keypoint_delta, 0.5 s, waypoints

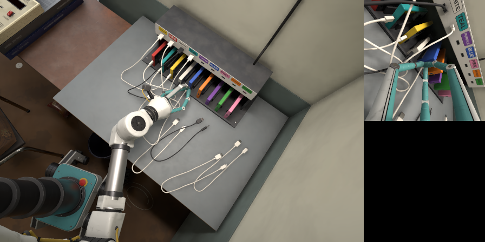R 82 787 387, 61 43 67, 78 -46 -42, 0, tips 0 -6 199, 1 1 197, -6 7 200. Base. Camera 841, 8 95 31, 100 -8 0

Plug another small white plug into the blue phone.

R500500500479512512519488490t500487501i516509503m489502500 B500500500
